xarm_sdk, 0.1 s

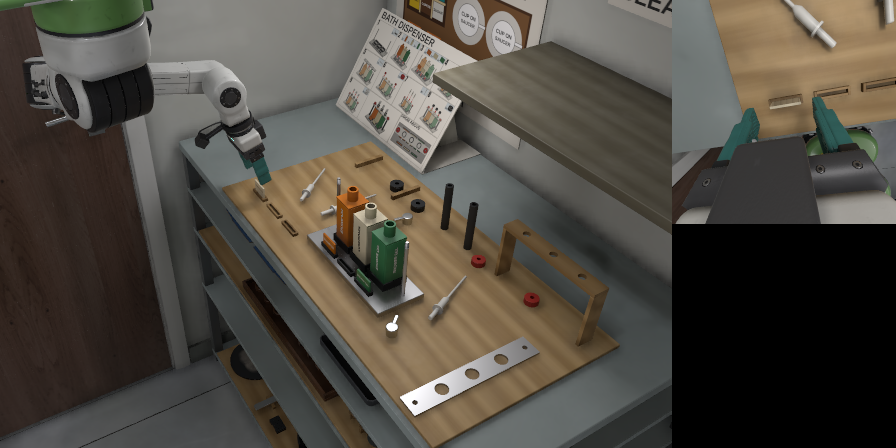R 678 295 83, 26 0 -97, 0 -100 0, 68. Base. Camera 154 -934 950, 41 68 -61, 86 -51 0
arm.set_servo_cartesian([678.0, 295.2, 82.9, 179.9, -15.1, 0.0])
arm.set_gripper_position(614)
base.move(0.0, 0.0, 0.0)

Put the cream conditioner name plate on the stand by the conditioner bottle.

arm.set_servo_cartesian([678.1, 295.4, 75.6, 180.0, -15.1, -0.1])
base.move(0.1, 0.0, 0.0)
